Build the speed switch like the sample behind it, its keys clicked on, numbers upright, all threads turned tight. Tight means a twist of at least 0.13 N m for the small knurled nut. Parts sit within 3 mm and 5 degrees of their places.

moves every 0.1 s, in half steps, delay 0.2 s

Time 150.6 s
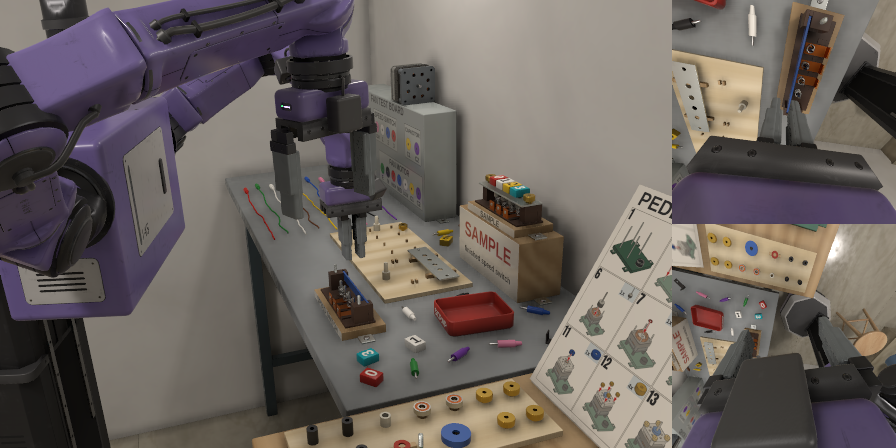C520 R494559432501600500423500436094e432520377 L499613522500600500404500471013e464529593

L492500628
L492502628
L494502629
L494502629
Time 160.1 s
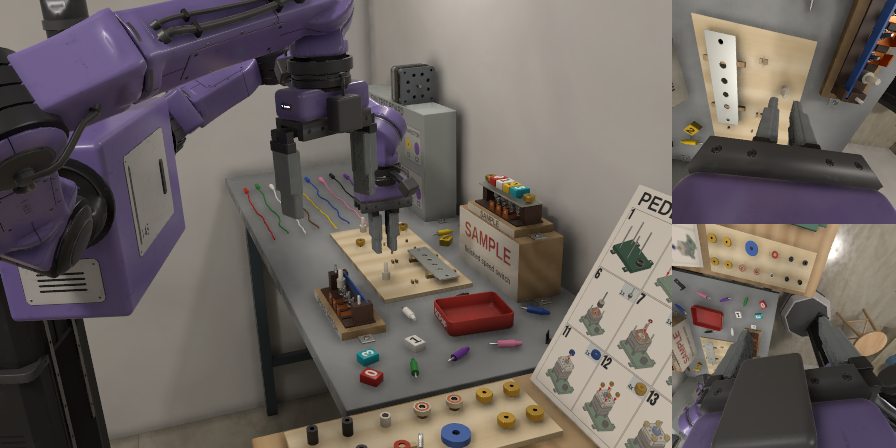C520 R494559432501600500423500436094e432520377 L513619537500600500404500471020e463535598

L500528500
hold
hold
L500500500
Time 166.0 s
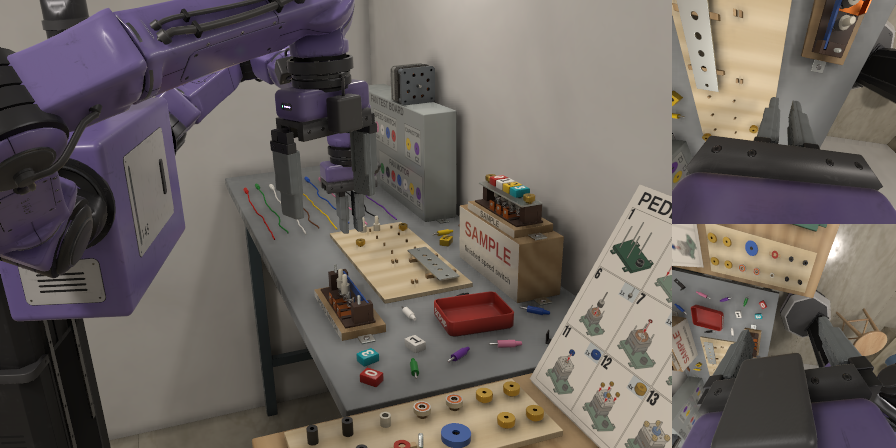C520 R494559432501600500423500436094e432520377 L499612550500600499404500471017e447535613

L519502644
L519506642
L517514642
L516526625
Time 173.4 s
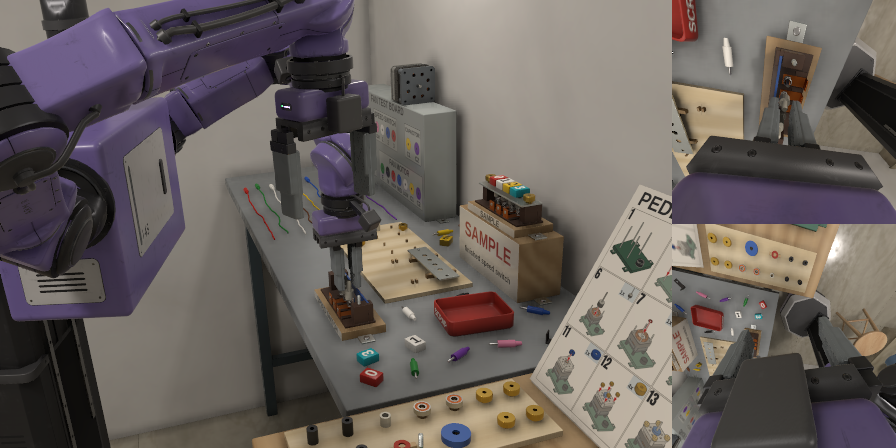C520 R494559432501600500423500436094e432520377 L496621506500600500404500471017e472533580

L499474502
L505460520
L510452555
L516458592
L522472618
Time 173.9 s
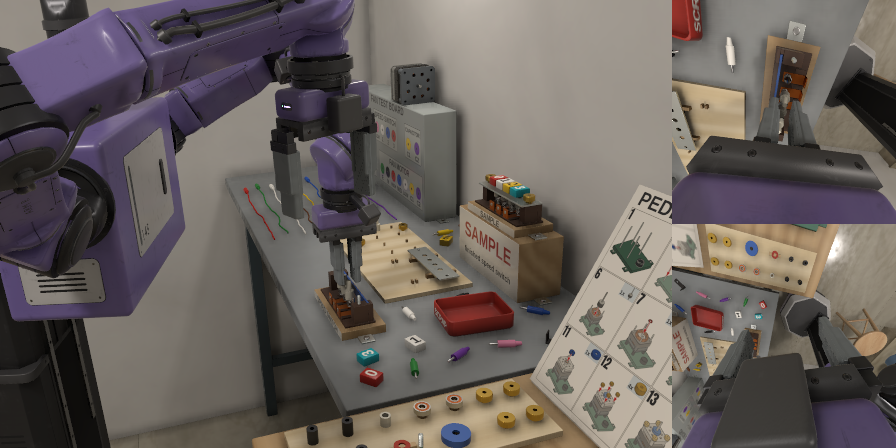C520 R494559432501600500423500436094e432520377 L496619506500600500404500471017e471531581

L522488631
L523496635
L523500635
L523500635
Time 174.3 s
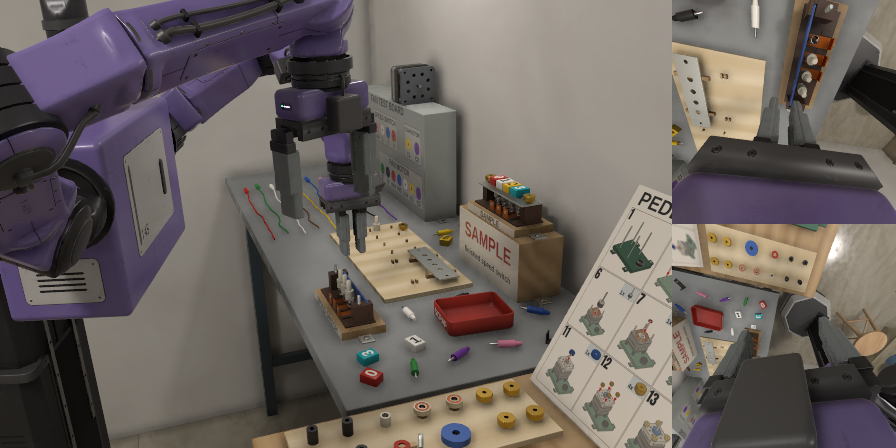C520 R493559432501600500423500436094e432520377 L499612525500600499404500471017e462530595

L525500635
L525500635
L525502635
L525502635
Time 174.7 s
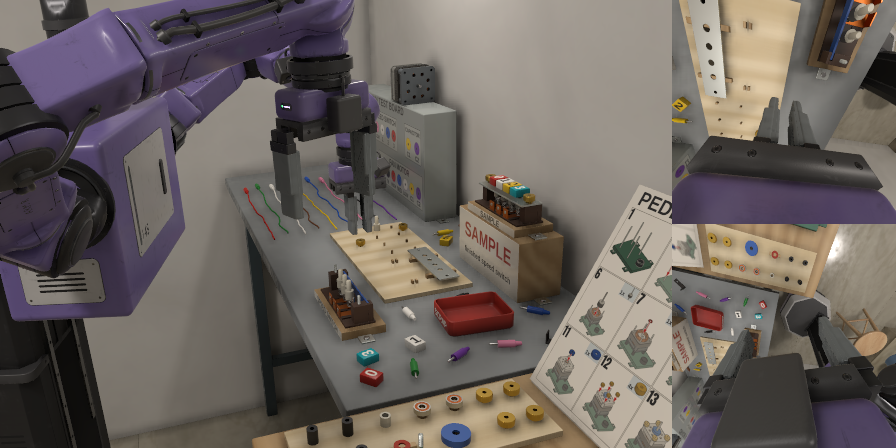C520 R494559432501600500423500436094e432520377 L503612548500600499404500471017e450533609

L525502637
L525502637
L525506637
L526514633
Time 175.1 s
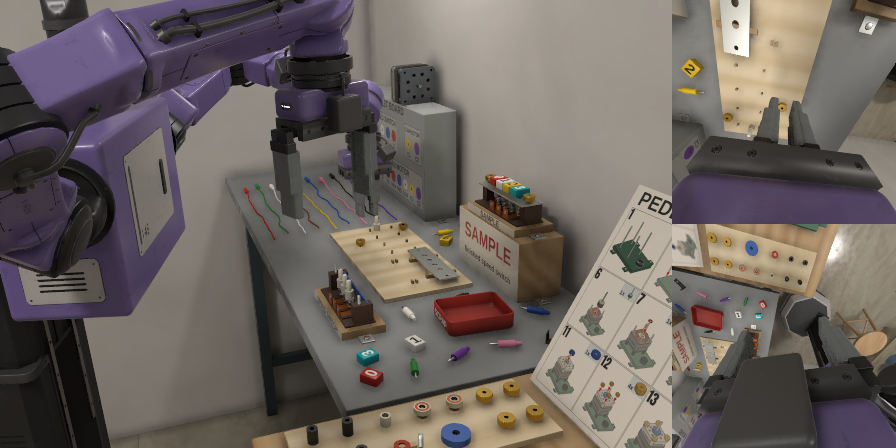C520 R494559432501600500423500436094e432520377 L507612571500600499404500471017e440538618

L522526618
L515538589
L509538556
hold
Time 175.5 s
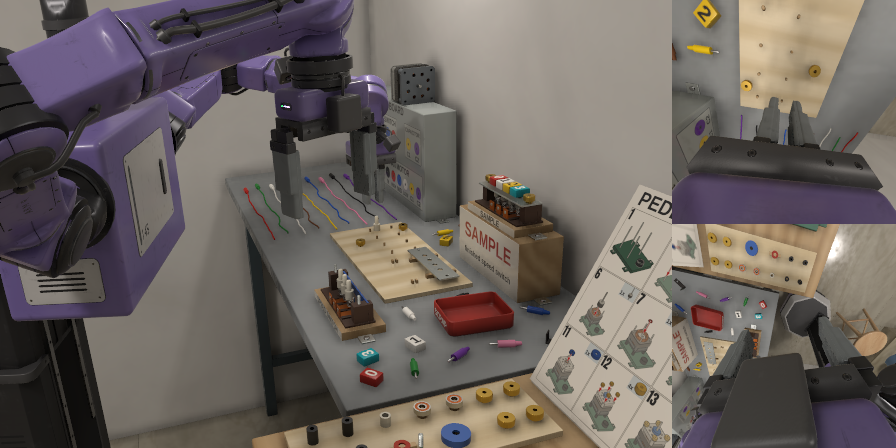C520 R494559432501600500423500436094e432520377 L511614594500600499404500471017e433543622

hold
hold
L500500500
hold
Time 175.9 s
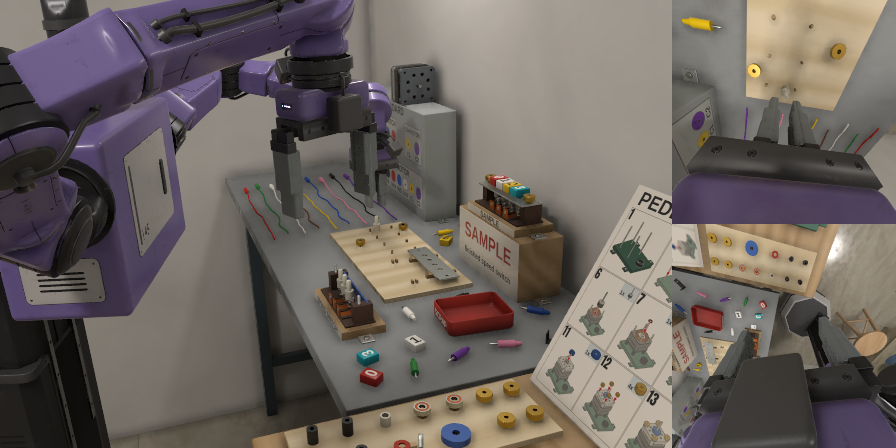C520 R494559432501600500423500436094e432520377 L512618601500600499404500471017e433545623

hold
hold
L499520498500500500503
L499538498
L499550498
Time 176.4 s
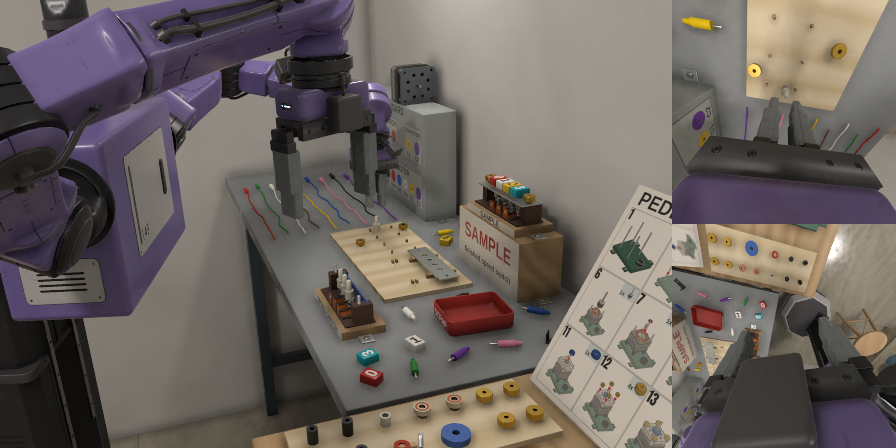C520 R494559432501600500423500436094e432520377 L513619601500600500404500471017e433545623

L500544500
L500528500
hold
hold
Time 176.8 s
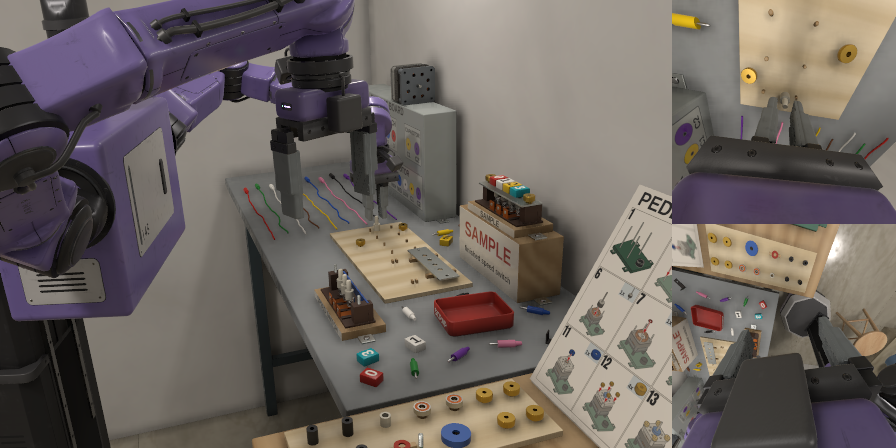C520 R494559432501600500423500436094e432520377 L512626601500600500404500471020e435546623

hold
hold
L500500500500500500480
hold
hold
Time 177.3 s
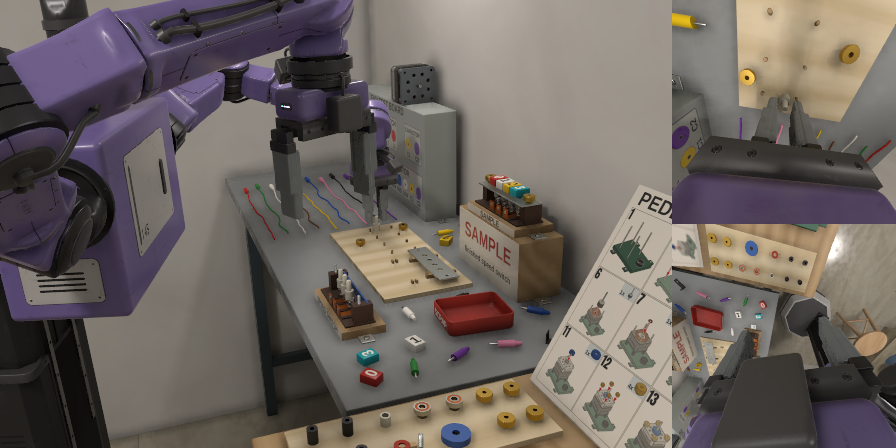C520 R494559432501600500423500436094e432520377 L512627601500600500404500471020e435547623

hold
L500498500
L500484500
L501464498
L499432487
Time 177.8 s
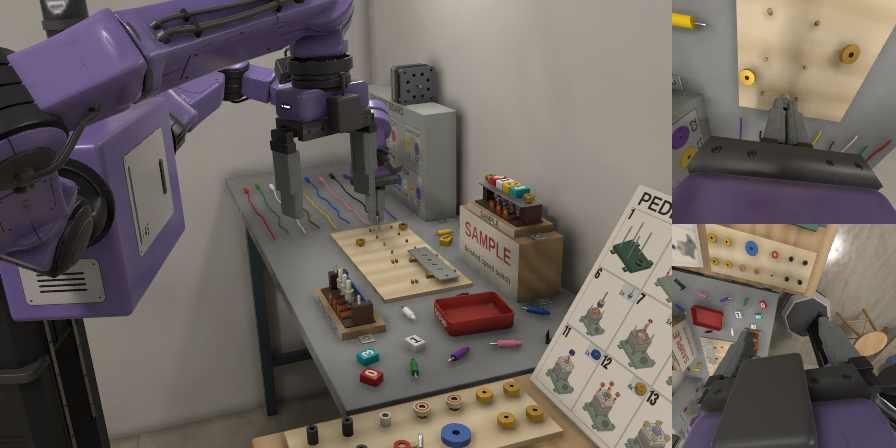C520 R494559432501600500423500436094e432520377 L512627601500600500404500471007e435547623

L495410472
L491408442
L486422413
L483450389
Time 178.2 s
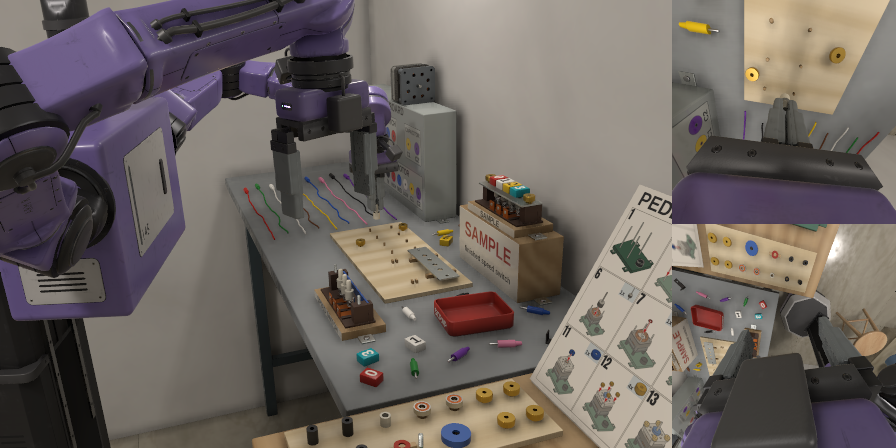C520 R494559432501600500423500436094e432520377 L512618599501600500404500471007e433544623

L481472379
L480490374
L479496372
L479500372
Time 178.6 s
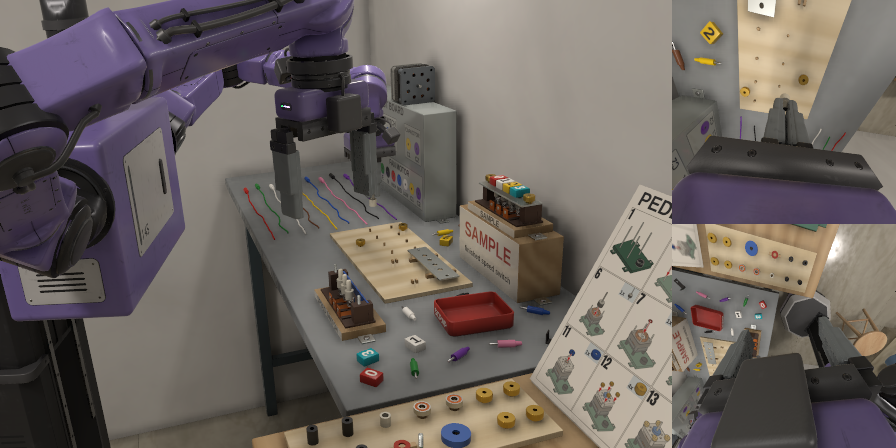C520 R494559432501600500423500436094e432520377 L510607582500600501404500471007e436538620

L480500370
L480502370
L480500370
L481500371
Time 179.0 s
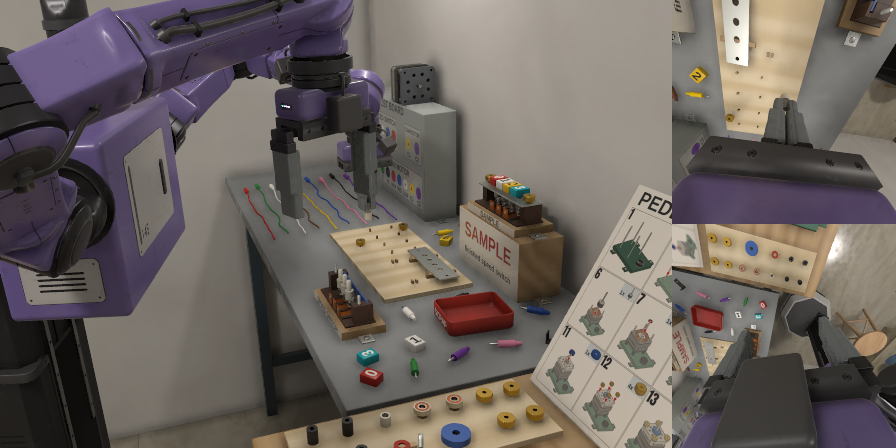C520 R494559432501600500423500436094e432520378 L506606560500600501404500471007e444533613

L480500370
L480502370
L480502370
L481504371
